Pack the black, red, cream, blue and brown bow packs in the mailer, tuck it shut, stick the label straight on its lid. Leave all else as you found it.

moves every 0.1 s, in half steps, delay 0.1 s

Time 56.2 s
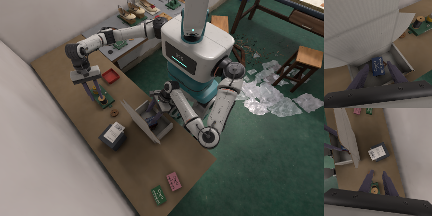C562 R401682362502596471408490463034e412652447 L469718351450584478460500591068e538665300

L504476506
hold
hold
hold
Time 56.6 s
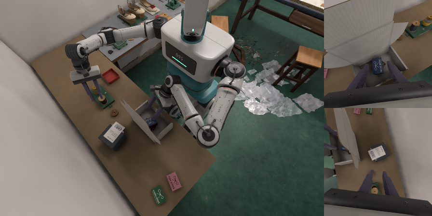C562 R401682362502596471408490463034e412652447 L470712352450584478459500591068e536661300

B499500500
B491500501
B477500502
B462500502
B452500503
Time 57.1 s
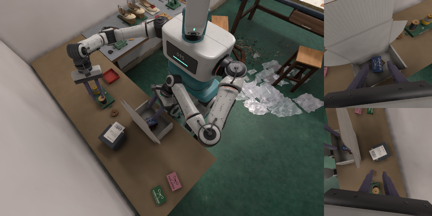C562 R406682365502596471408491462034e418652453 L474712356451584478459500591068e543661306

B447500504
B448500504
B455500503
B467500502
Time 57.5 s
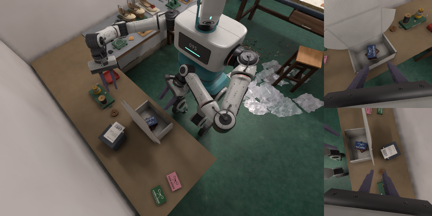C562 R422682378502596471408490462034e431652464 L490712370451584477458500591068e557661318

B482500501
L497502497
hold
hold
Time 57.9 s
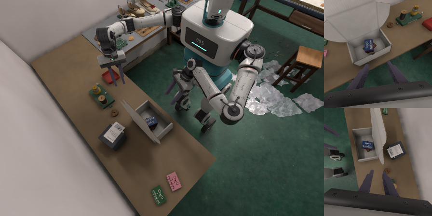C562 R429682385502595470408490461034e438652470 L498712376451584477458500591068e565661325

hold
hold
hold
hold
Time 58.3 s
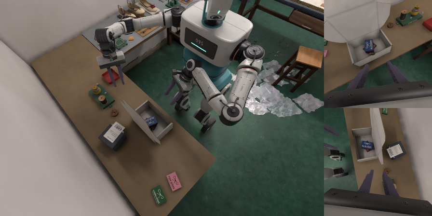C562 R428682384502596471408490461034e437652470 L497712376451584477458500591068e564661324

R499506487502490501500 L495480481499510502465
R496514471506480502500 L488460459499522504500
R494524455507472505500 L483446444500530504500
R492528450507468505500 L481438439500534504500
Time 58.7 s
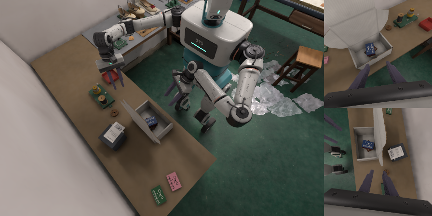C562 R428684380504596474413491452034e438652466 L495706370447583482468500595052e571658321

R491518458507470505500 L480434436499536504500
R495510470505472504500 L481434439498536506500
R498516478503480503500 L480434441498536506500
R500526485502490501500 L482436441498536506500
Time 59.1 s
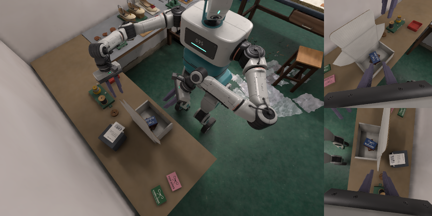C562 R427688371507598479426491433034e441649453 L491692356442581497494500600033e590651316

R499522491502496501500 L481436443498536506500
R499514497 L481438443498536506500
L481440443496538505500
L483446444496538505500
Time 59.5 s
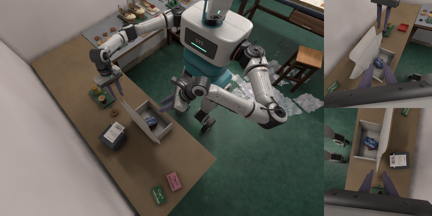C562 R427692370507598481428492431034e442650451 L487677343440579513522501598033e597648316

L483454446496536505500
L481462443496536505500
L478472440496536505500
L479486438496534505500
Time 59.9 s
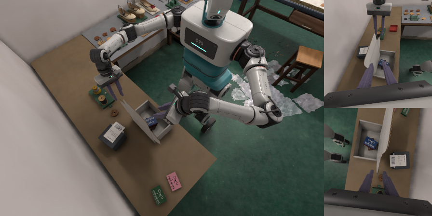C562 R427692370507598481428492431034e442651451 L484668331443577528548504587033e592646316

L478502442496534505500
L475512449496532505500
L473522466497522503500
L474526483497514503500
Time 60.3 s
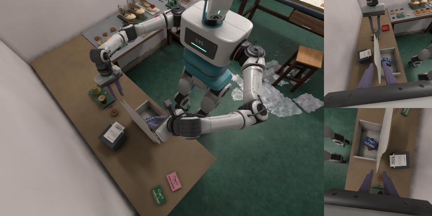C562 R427692370507598481428492431034e442651451 L478669319450576541570507571033e576645319

L485520494
L494510498
L498504499
L498504499
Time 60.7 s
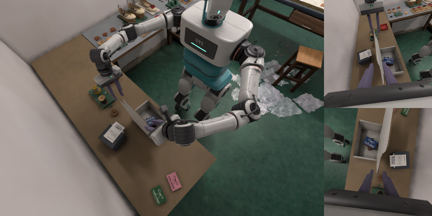C562 R427692370507598481428492431034e442651451 L476672318450576542571509569033e573646320

hold
hold
hold
R503518499 L487516516500502500500
R505536498 L475532535
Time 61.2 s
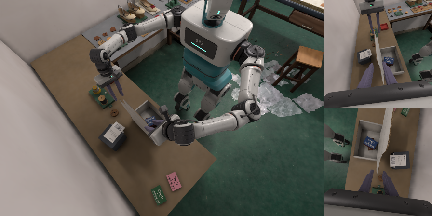C562 R427692370507598481428492431034e442651451 L475672318450576541571509570033e573647320

R505542498 L473540541
R507540498 L478538539
R508532497 L484532535
R505526498 L489524528
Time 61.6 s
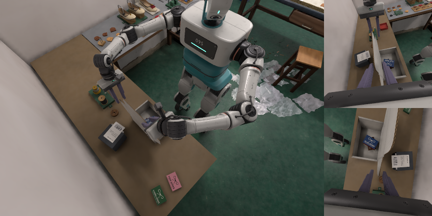C562 R428700369507598481428492431034e442655452 L470680326451576542572509569033e572651320

R503514499 L494512515
L500504504
hold
R500500500500500500466 L500500500500500500466
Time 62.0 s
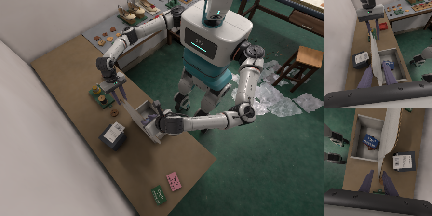C562 R429704369507598481428492431034e442657452 L469683330451576542572509569033e572653320

hold
hold
hold
hold
hold
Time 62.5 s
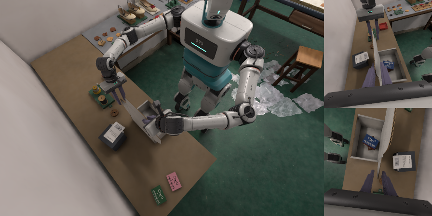C562 R429704369507598481428492431017e442657452 L469683330451576542572509569006e572653320

hold
hold
L500500500499500502500
L503500503489500511500
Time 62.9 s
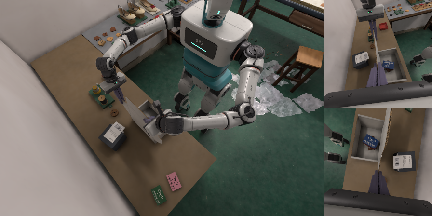C562 R429704369507598481428492431002e442657452 L469683330450576542572509569002e572653320

L507502505479500522500
L508502507475500527500
L508504507475502525500e558512489
L506504507475502525500e555510491
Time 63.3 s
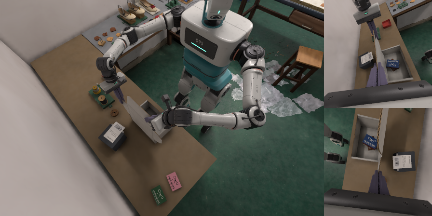C562 R429704369507598480428491431002e442657453 L470684331436572528567534566002e585656317

L507504505475502527500
L507506505475502527500
L507506505475502527500
L507506505475502527500
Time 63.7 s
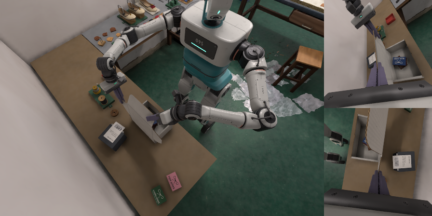C562 R429704369507598480428491431002e442657453 L471684332424563516559556558002e594659317

L507508505475502527500
L505508504475500525500
L505508504475500525500
L505508504475502527500
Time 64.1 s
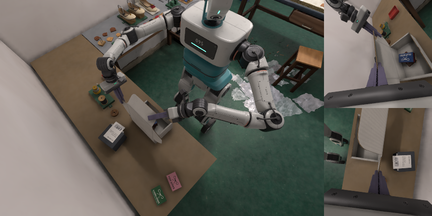C562 R429704369507598480428491431002e442657453 L472686333412547504543579543002e605665318

L505510504475502527500
L503510503475502525500
L503508503479502522500
L500502500496502505500
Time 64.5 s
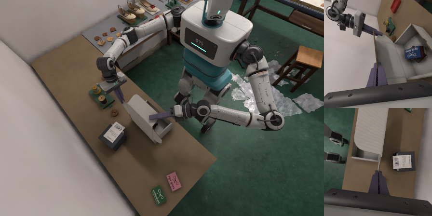C562 R429704369507598480428491431002e442657453 L473688334405530497528592528002e610672321

L498496499514502486532
L497494497522500476500
L497494497525500473500
L496494494525500473500
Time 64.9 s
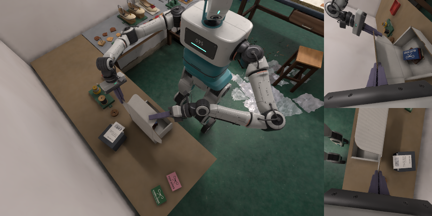C562 R429704369507598481428491431002e442657452 L473687334409541501538585537002e609668319

L498494493523500475500
L507490488521500478500e483470493
L518488481518500481500e493470495
L528486472517500479500
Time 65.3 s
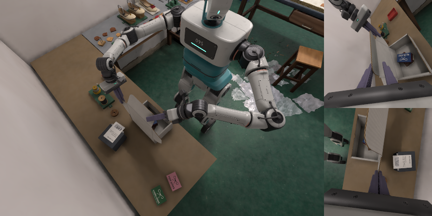C562 R429704369507598481428492431002e442657452 L474685332418556510553568551034e603661317

L533486466518498475500
L536488458515496472500
L537492456512496470500
L529500458506494468500
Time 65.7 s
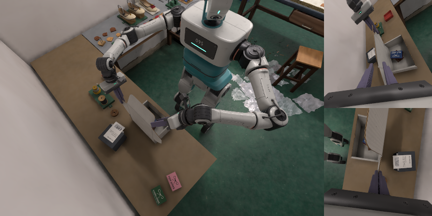C562 R429704369507598481428492431002e442657452 L482682322432571517564548560034e601654316

L519508462502492467500
L509516467500492468500
L502520468496492466500
L499520470494492465500
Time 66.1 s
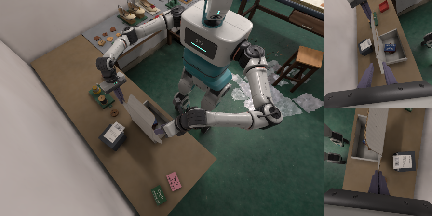C562 R429704369507598481428492431002e442657452 L485684316448584515570532564034e593649316

L498520473495492468500
L501522477495492468500
L504522480495492470500
L503520488496494477500
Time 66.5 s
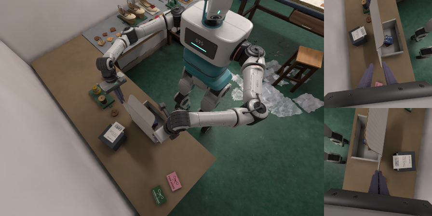C562 R429704369507598481428492431002e442657452 L485689310470595510573515567034e578644318

L504516495498496484500
L503510499497498490500
hold
L500502500
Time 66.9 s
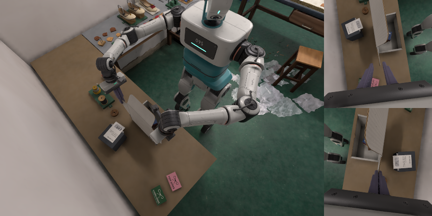C562 R429704369507598481428492431002e442657452 L486692309481598508572509569034e570642321

hold
hold
hold
L499518502500498500500
L499536504
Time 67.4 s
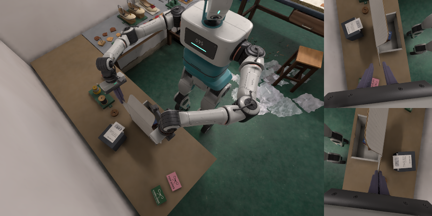C562 R429704369507598481428492431002e442657452 L486692309480598508572509569034e570643321

L498542506
L495538507
L498532506
L498524506
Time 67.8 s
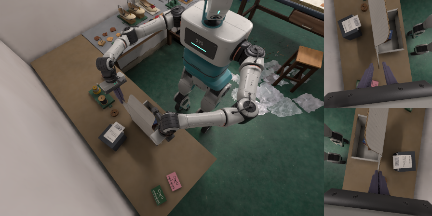C562 R429704369507598481428492431002e442657452 L485701310480598508571509569034e571647321

L500514504
L499506502
hold
L500500500500500500466
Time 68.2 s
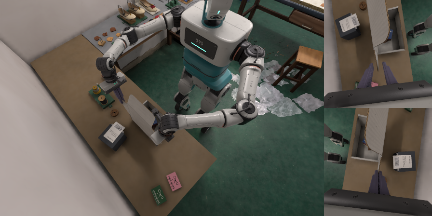C562 R429704369507598481428492431002e442657452 L485704311480598508572509569034e571648320

hold
hold
hold
hold
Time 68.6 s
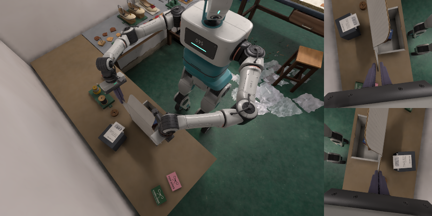C562 R429704369507598481428492431002e442657452 L485704311480598508572509569004e571648320

hold
R502500501498502499500 L502500501500498500500
R504500501498512499500 L505500504502488501500
R507500503498522499500 L508500507502478501500
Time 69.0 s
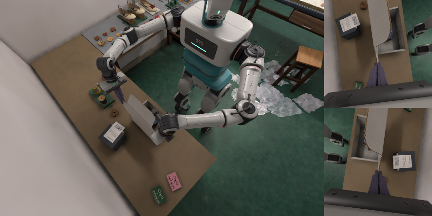C562 R429704369507598480427492432002e442657453 L485704311480598507570509571002e571648320

R513502505496530499500 L508500512502470501500
R514502508496534499500 L509500514503464503500
R517502507497536497500 L511502517503462503500
R519502507497538497500 L508502518504462501500
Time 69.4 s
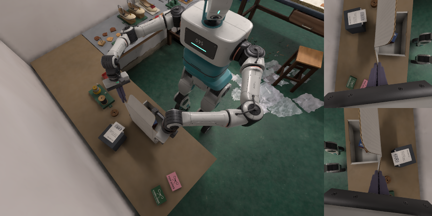C562 R432704370503597477413491451002e441659457 L487704313477597503551509586002e576648319

R519500507497538497500 L505500519504462501500
R517502505497538497500 L505500519504462501500
R519502501499538497500 L505502519504462501500
R521502502499538497500 L503502519504462501500
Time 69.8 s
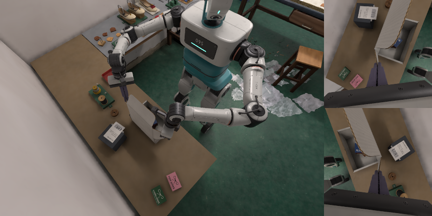C562 R436705372497597475402493483002e440661461 L489705318475597497520508598002e580648318

R521502502499538497500 L501500520504462501500e498494499
R519500501497536497500 L500500522504464501500e500494500
R518502498497536497500 L498500521504464501500e497492501
R519502497499538497500 L496502520504462501500e488498502
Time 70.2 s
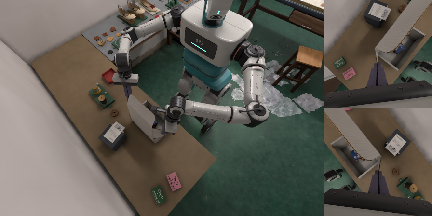C562 R440705372493596475400494508002e440662461 L489705321475596493495506600002e581648318

R519502495499538497500 L495500519504462501500e490500503
R519502495496536499500 L496500520503464503500e490498503
R520502493496536499500 L495500519503464503500
R518502492496538499500 L493502519503462503500
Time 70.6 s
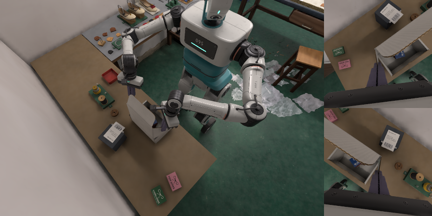C562 R444705371486596476408497540002e441664457 L488705326476596486463504593002e578647318

R518504492496536500500 L493502519502464505500
R517504494493534502500 L495504519499466508500
R519506495490532505500 L496506522498466510500
R520508497489532506500 L496508520495468513500
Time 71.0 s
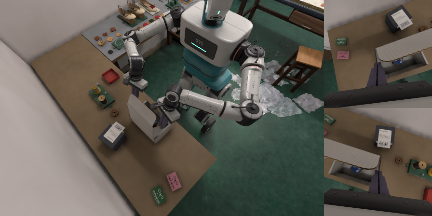C562 R448706370478594475423499563002e443666455 L487706330475594478438502579002e574647319

R520514499486528509500 L501512520493474517500
R518518503482522514500e506532511 L505516519490478520500
R516522508478514517500 L508520518485486522500
R515524512479506522500 L512524518482494525500
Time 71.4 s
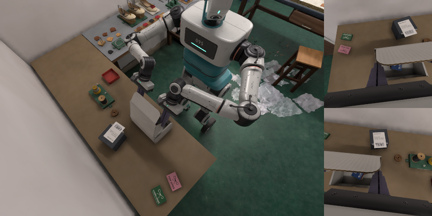C562 R452709370464587466434502576002e444672457 L488709334466587464426499568002e575650319

R512526513480498524500 L514526514479502522500
R509526514482494523500 L515526510479506520500
R506522511487494521500 L512522507483508515500
R503516508492494516518 L509516506487506510500
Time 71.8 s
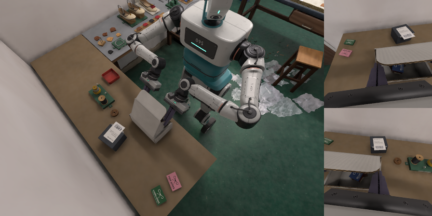C562 R455714373453575454432502573002e444677464 L490714336453575453428499569002e578655319

R500510504496498509500 L505508504493504506500
R499504502499500504500
hold
hold
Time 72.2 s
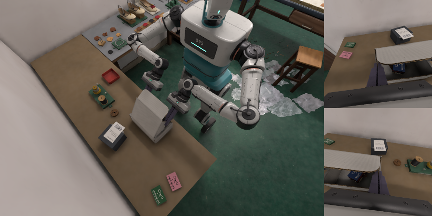C562 R455716374449570450431501572020e444679467 L491715337450570450430500571002e579657319

hold
R504496501
R516478515e494484493
R525460529501498498500e486462497
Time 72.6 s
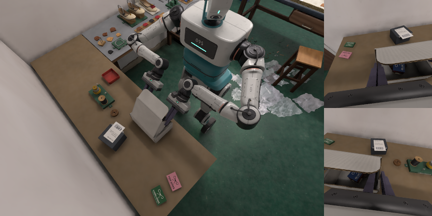C562 R456714375449570450431501572020e444678466 L491715337450571451430500571002e579657319

R512460541503490497500e478456534
R490470548507480494540
R473478547508472490540
R471482540507468488540
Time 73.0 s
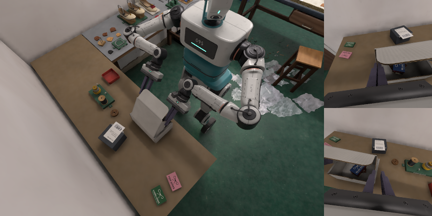C562 R456707384457574448423501564020e440671474 L491715336450571451430500571002e579657319

R485472522507466488540
R500460504508466490540
R510456497508468490540
R512456496508468490540
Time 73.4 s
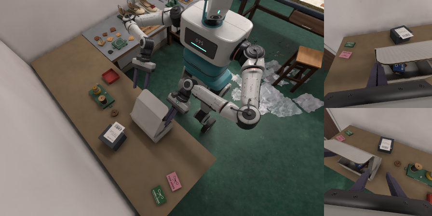C562 R454699387480580444409505540082e439660493 L491715336450571451430500571002e579657319

R512454498508468490540
R512454498507466488523
R513456499507466488500
R513456499508466490500
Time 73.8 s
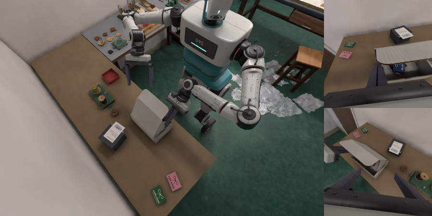C562 R456690387498584445402511519124e438657493 L491715336450571451430500571002e579657319

R513454499508466490500
R513454499509468488500
R514458497509468488500
R518464492508466490500e495482457
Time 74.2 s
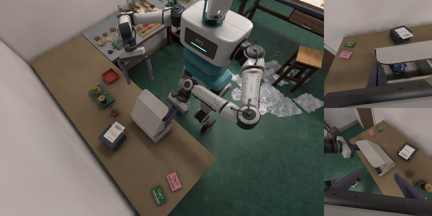C562 R459680387518586453402518495124e437653488 L491715336450571450430500571002e579657319

R526474484506466490500
R533486476506468490500
R538496470508468490500
R539500466508468490500
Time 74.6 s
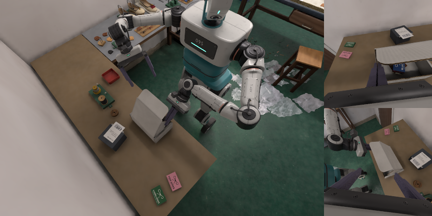C562 R465675383536586464408527472124e437650476 L491715336450571450430500571002e579657319

R540502464508468490500
R540504464506468490500
R542506465506468491500
R543508467506470491500
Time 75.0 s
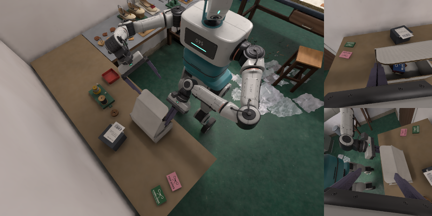C562 R474675375550584481420536451124e439650459 L491715336450571450430500571002e579657319

R542516476505476493500
R539526483505482493500
R535530488504484495500
R529526492503488497500
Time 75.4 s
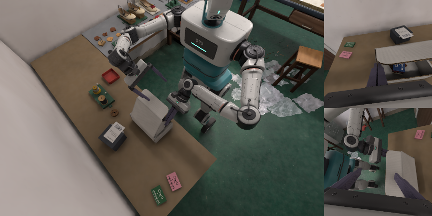C562 R484680371557582494433543440124e444651445 L491715336450571450430500571002e579657319

R517514496501494498500
hold
hold
hold
